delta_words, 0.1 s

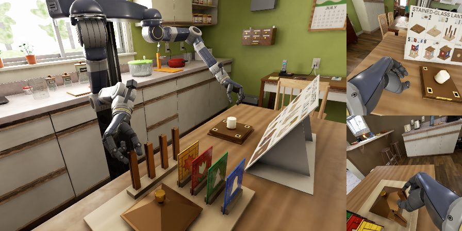R -132 301 446, 57 64 -51, -67 0 -74, 18, tips 15 22 125, 15 68 126, 6 44 74, -10 40 66, -21 39 60. L 314 341 974, -19 73 -65, -96 -1 28, 16, tips 15 -31 124, 21 -62 126, 4 -62 125, -12 -63 122, -28 -65 109. Base. Camera 439, -2 39 92, 100 5 0

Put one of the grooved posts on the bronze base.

R right 0 close 7t500505500i500494500m500500499l500500500 L right 0 close 1t500500500i500500500m500500500r500500500 B500500500
